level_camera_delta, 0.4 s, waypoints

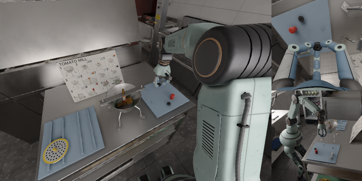R 155 454 507, 0 100 0, -96 0 29, 21, tips 0 -16 146, 17 10 146, -16 10 146. Base. Camera 632, 0 71 70, 100 0 0

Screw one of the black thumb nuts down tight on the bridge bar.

R435437469499430501485t500515493i481489489m519490490
